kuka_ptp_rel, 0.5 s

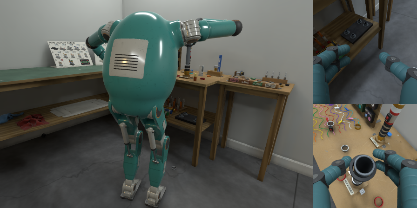R joints 98 73 -60 107 71 -54 112, 640 -145 1065, 68 37 -63, 60 -78 19, 37, tips 0 -31 146, 12 21 146, -12 24 147. L joints 65 75 -94 109 -124 -11 -102, 421 161 707, 35 -76 -55, -93 -30 -19, 50, tips 0 34 145, 12 -33 146, -12 -33 147. Torso joints 426. Base. Camera -993 -399 1074, 90 29 -32, 32 -95 3

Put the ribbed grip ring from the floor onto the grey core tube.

R: PTP_REL {A1 -7.02, A2 1.53, A3 -1.18, A4 4.72, A5 -13.14, A6 9.22, A7 8.58}
R: GRIP(34.3)
L: PTP_REL {A1 -0.01, A2 -0.05, A3 -0.04, A4 -0.06, A5 -0.01, A6 -0.02, A7 0.01}
L: GRIP(50.2)
